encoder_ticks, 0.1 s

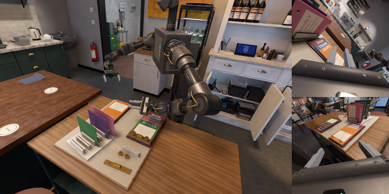R joints 59 35 -78 84 -44 37 -148, 506 -51 1004, -23 91 -35, 96 26 4, 110. L joints -25 70 -51 129 52 6 -114, 367 343 1019, 92 -37 -8, -27 -78 57, 24. Torso joints 860. Base. Camera 404 1101 1546, -15 -84 -52, -99 14 6
2723,2444,1159,3005,1547,2464,363,110,1761,2840,1468,3520,2641,2112,754,24,860,0,0,2048

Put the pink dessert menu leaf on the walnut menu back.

2723,2444,1159,3005,1547,2464,363,110,1755,2965,1479,3480,2625,2143,801,24,860,0,0,2048
